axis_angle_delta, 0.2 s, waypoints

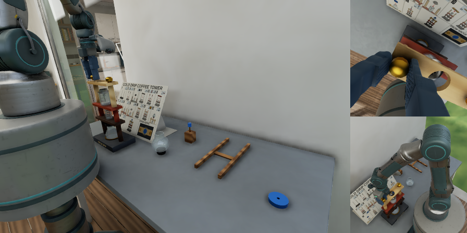R 355 116 336, 1 1 -100, 0 -100 -1, 28. Base. Camera -196 -686 423, 79 51 -34, 52 -85 -7

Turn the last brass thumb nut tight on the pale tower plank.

position: -0.1 0.1 0.1; rotation: -0.01 0.02 -1.00 4.0; gripper: 2.0
base: 0.0 0.0 0.0
